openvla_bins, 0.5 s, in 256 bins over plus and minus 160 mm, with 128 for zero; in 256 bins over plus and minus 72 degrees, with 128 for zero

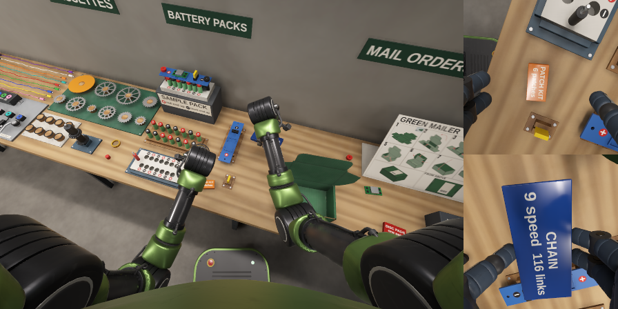R 147 -70 851, 8 52 85, -49 76 -42, 50, tips 0 -31 145, 12 36 146, -12 36 147. L -132 66 810, -19 49 85, 0 -87 50, 99, tips 0 59 146, 12 -57 147, -12 -57 147. Base. Head 0 60. Camera 878, 0 -50 -87

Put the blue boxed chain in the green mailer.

138 208 55 137 137 135 71 128 128 128 128 128 128 128 128 128 128 128 128 128 128 128 201 128 128 128 128 128 128 128 128 128 128 128 128 128 128
